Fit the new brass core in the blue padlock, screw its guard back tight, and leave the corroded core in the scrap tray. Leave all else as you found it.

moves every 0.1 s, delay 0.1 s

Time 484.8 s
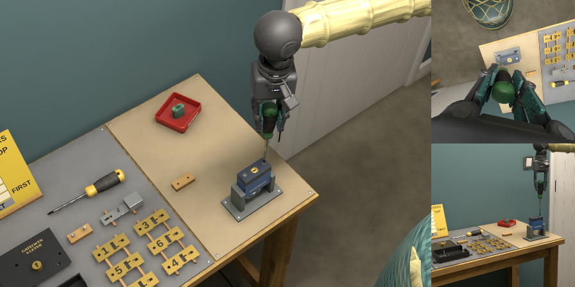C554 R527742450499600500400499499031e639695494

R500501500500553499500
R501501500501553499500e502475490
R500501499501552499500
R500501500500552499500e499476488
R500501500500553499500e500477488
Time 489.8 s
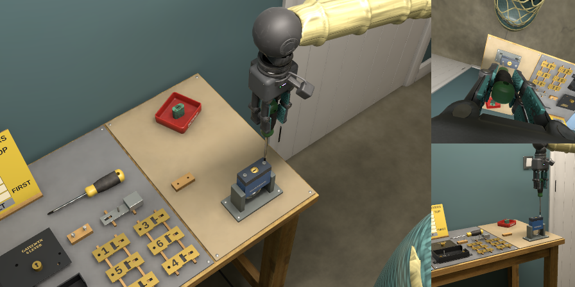C554 R527739450500600500421500438031e637700496

R500504499
R500509499500502500500
R500508500500520500500e502496499
R500503500500541500500e504485496
R500501500500551500500e505481495
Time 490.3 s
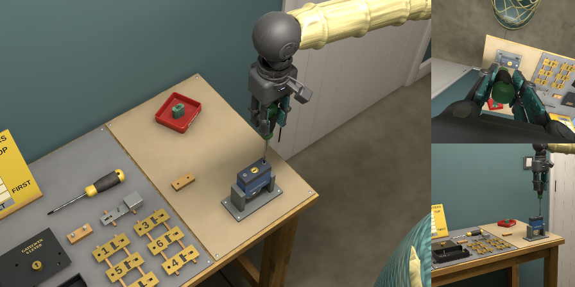C554 R527742450500600500414500449031e637699495

R500501500500553500500e505480494
R500501500500553500500e504478492
R500501500500553499500e503477491
R500501500501553499500e501476490
R500501500501553499500e502476490
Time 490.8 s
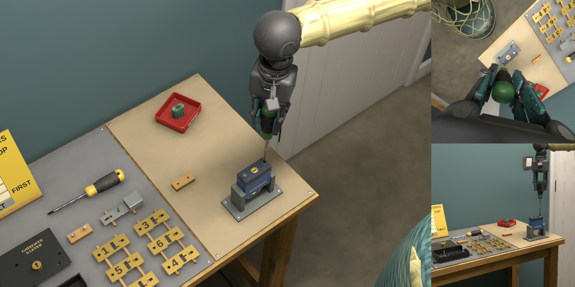C554 R527742450499600499410499545031e640688492

R501501500500553499500e502475489
R501501500500553499500e502475488
R501501499500553499500e500474486
R500501499500553499500e499473484
R500500499500554499500e499473483
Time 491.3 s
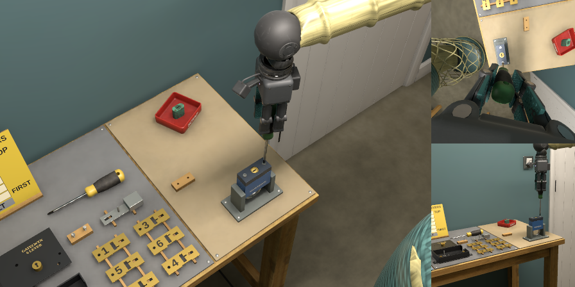C554 R527742450499600500490500600031e642674486

R500500499500555499500e498472482
R500500500500556499500e498471480
R501500500500542499500
R501500500500520499500
R500500500
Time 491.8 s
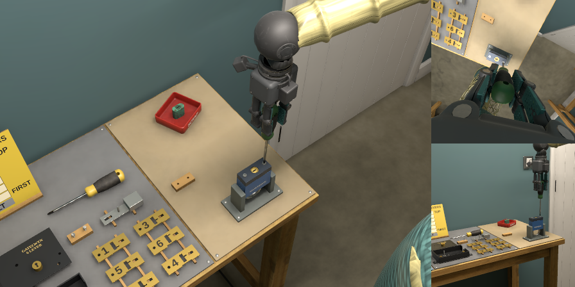C554 R527742450499600500574501567031e643660477

hold
hold
R501499499500499499500
R501498500500494499500
R500494500500492499500
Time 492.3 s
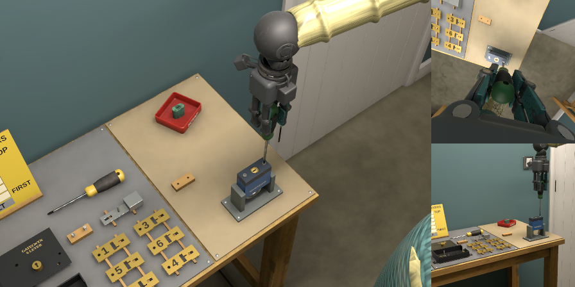C554 R527742450499600500575501566031e643660476

R500490500e500501501
R498486501499497499500e499501501
R497485504498494498500e498502501
R492488512498489497500e492508504
R487494522497485496500e484516509
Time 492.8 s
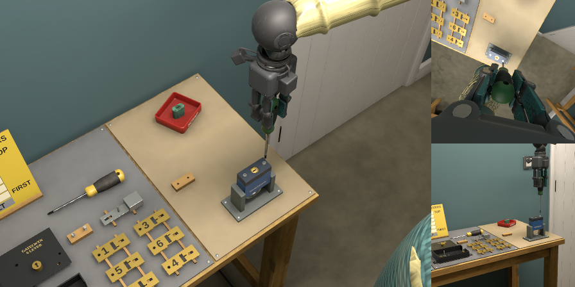C554 R527736451501600498568500573031e642660477

R480501531496481494500e475522511
R475506538496476493500e465526509
R472513538496473491500e458529506
R470519536497472491500e452529502
R470524533499471490500e450528497
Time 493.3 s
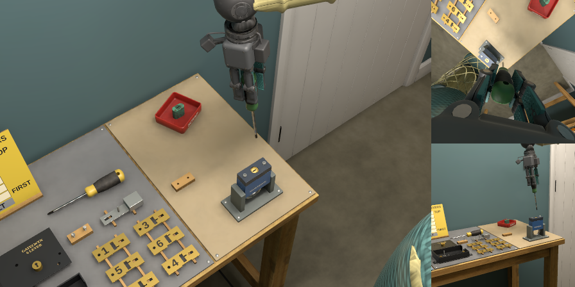C554 R516737468515599494535501594031e626673481

R470528530500469489500e447523490
R470531526501468489500e447512481
R471533524503466489500e450510478
R474536521505465489500e456515481
R478538519506465489500e464518485
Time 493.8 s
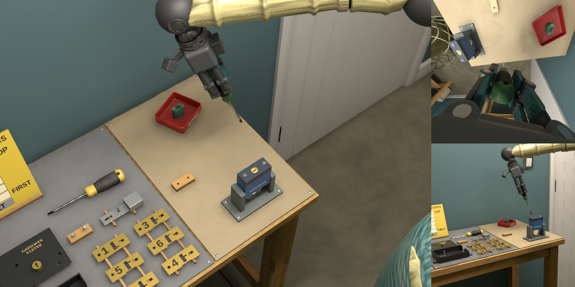C554 R499753484535593507476501597031e598685475

R484537514506471492500e475516491
R491535508504481495500e486514497
R497531503503490498500e493512501
R499526501
R497519498499499502500
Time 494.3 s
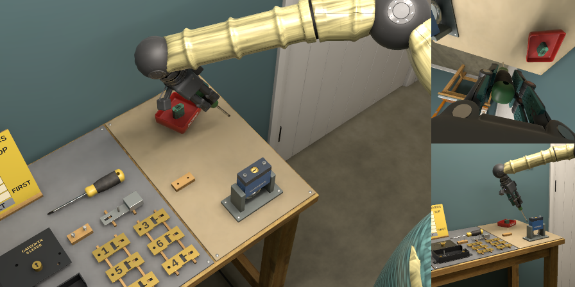C554 R492773490539587531437500578031e586694471

R492512494497500504500
R489511490496500506500
R486513488494500507500
R485518488492500509500e504519510
R486521489491500510500
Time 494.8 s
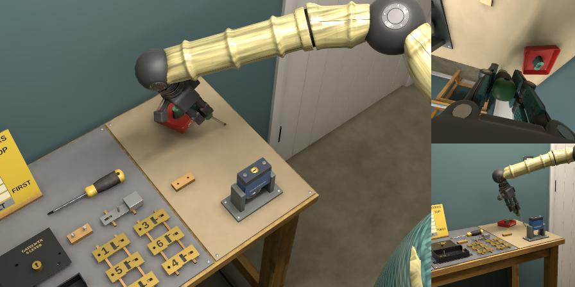C554 R486782486531592526437500577031e585701473

R488523490492500510500
R489525490492500510500
R490527491492500510500e511524514
R492528494492500510500
R494527495492500510500
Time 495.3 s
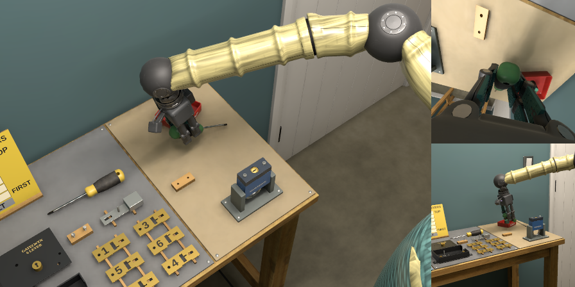C554 R480794481516598513437500577031e588709478

R496525496492500510500
R497524497493500509500e515523514
R499520499494501507520e514521512
R500513500496500505500
hold
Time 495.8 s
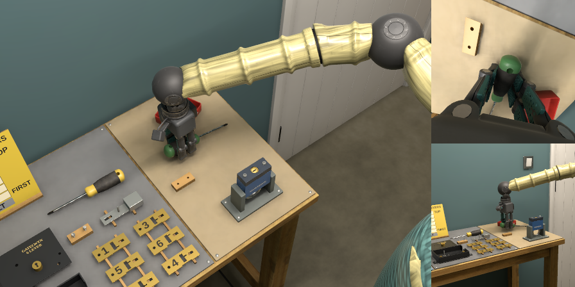C554 R477806479503600502437500577031e593720483

hold
R500499500499501501500
hold
hold
hold
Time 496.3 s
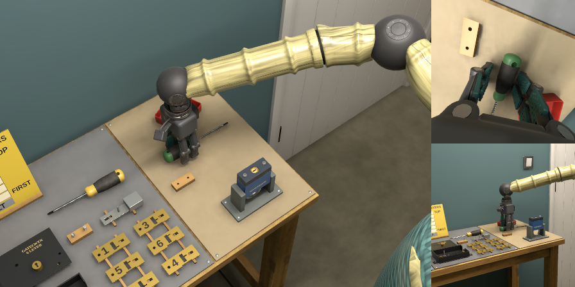C554 R478807479500600500437500578051e594722484

R500490500
R500480500
R500471500e504487500
R501467499
R500462500
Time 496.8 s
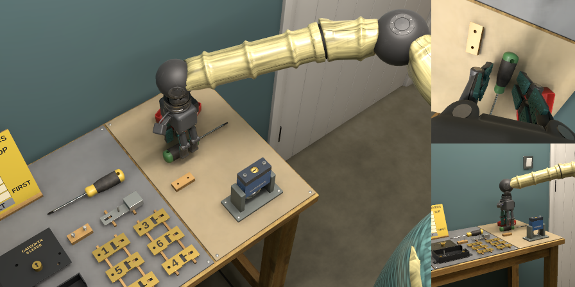C554 R478798479500600500437500578051e596715484

R500457500e503478497
R500455499e503480497
R500458500e502480496
R499465500e501484496
R499474499e500487496
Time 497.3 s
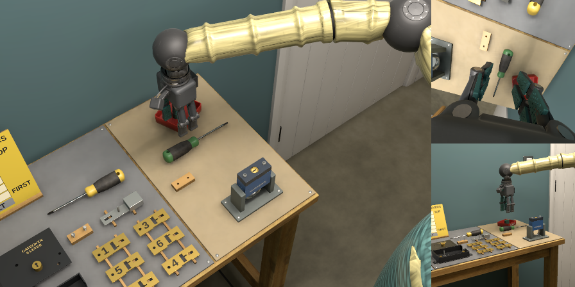C554 R478777479500600500437500578051e597706483

R500487500
hold
hold
hold
hold
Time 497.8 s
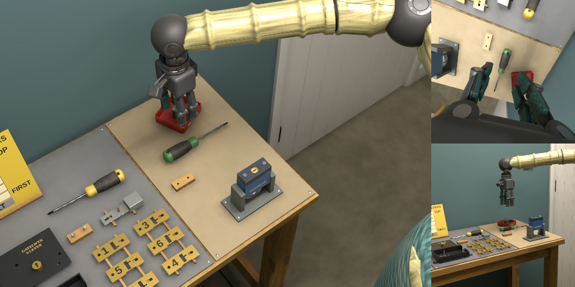C554 R478770479500600500437500578051e598702482

hold
hold
hold
hold
hold
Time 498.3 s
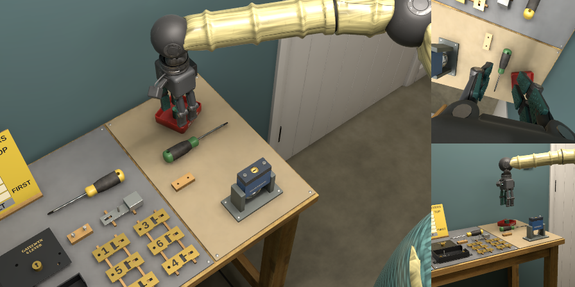C554 R478770479500600500437500578051e598702482

hold
hold
hold
hold
hold
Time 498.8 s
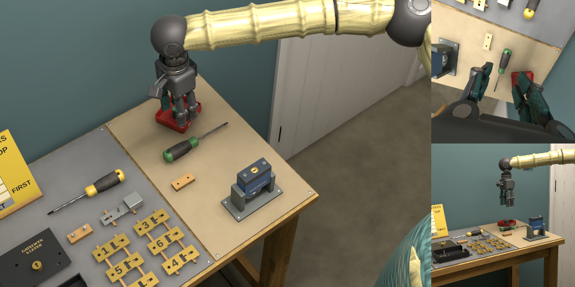C554 R478770479500600500437500578051e598702482

done
